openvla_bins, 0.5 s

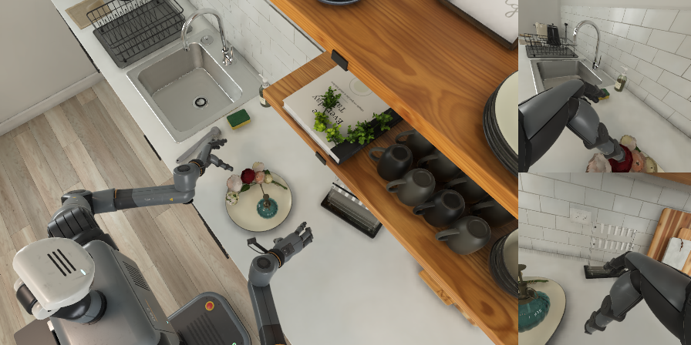R 113 220 1322, 11 -11 99, 89 -44 -15, 96, tips 17 -13 122, 29 106 123, 6 106 125, -18 107 121. L -126 -66 1413, 75 8 65, 29 85 -44, 96, tips 17 13 122, 29 -106 123, 6 -107 125, -18 -107 121. Camera 2348, -6 -44 -89

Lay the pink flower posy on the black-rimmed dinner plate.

128 128 128 128 128 128 255 128 128 128 128 128 128 128 128 128 128 128 128 128 128 128 128 128 128 255 128 128 128 128 128 128 128 128 128 128 128 128
